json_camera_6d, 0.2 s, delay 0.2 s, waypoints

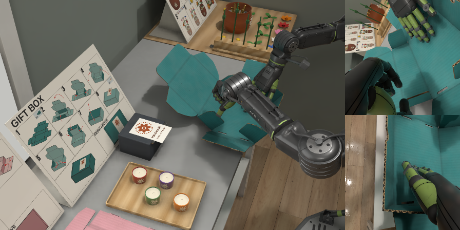R 359 -62 1498, 26 58 77, -79 59 -18, 30, tips 55 104 74, 26 141 100, 5 155 99, -17 145 98, -40 125 83. L 153 -17 1322, -37 60 71, -33 63 -71, 11, tips 17 -28 106, 18 -65 107, 6 -44 73, -10 -40 65, -21 -39 59. Base. Camera 948, 1 -76 -65
{"right": {"position": [0.359, -0.062, 1.498], "rotation": [0.562, 0.560, -0.609, -0.787, 0.589, -0.184], "gripper": 0.030, "thumb": [0.055, 0.104, 0.074], "index": [0.026, 0.141, 0.100], "middle": [0.005, 0.155, 0.099], "ring": [-0.017, 0.145, 0.098], "little": [-0.040, 0.125, 0.083]}, "left": {"position": [0.153, -0.017, 1.322], "rotation": [0.871, 0.490, 0.034, -0.326, 0.627, -0.707], "gripper": 0.011, "thumb": [0.017, -0.028, 0.106], "index": [0.018, -0.065, 0.107], "middle": [0.006, -0.044, 0.073], "ring": [-0.010, -0.040, 0.065], "little": [-0.021, -0.039, 0.059]}, "base": [0.000, 0.000, 0.000]}

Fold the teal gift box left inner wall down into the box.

{"right": {"position": [0.373, -0.053, 1.501], "rotation": [0.590, 0.533, -0.606, -0.744, 0.651, -0.152], "gripper": 0.014, "thumb": [0.055, 0.104, 0.074], "index": [0.027, 0.143, 0.097], "middle": [0.014, 0.144, 0.111], "ring": [-0.017, 0.145, 0.098], "little": [-0.040, 0.125, 0.083]}, "left": {"position": [0.153, -0.011, 1.330], "rotation": [0.872, 0.489, 0.032, -0.327, 0.629, -0.705], "gripper": 0.013, "thumb": [0.017, -0.027, 0.106], "index": [0.017, -0.067, 0.107], "middle": [0.006, -0.044, 0.074], "ring": [-0.010, -0.040, 0.065], "little": [-0.021, -0.039, 0.060]}, "base": [0.000, 0.000, -0.001]}
